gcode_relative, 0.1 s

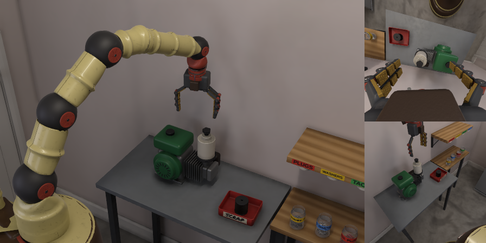R 726 -7 397, 1 1 -100, -49 87 0, 132. Camera -454 -1113 1483, 58 58 -57, 70 -71 -1

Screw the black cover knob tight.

G91 G1 X-11.9 Y-0.3 Z2.7
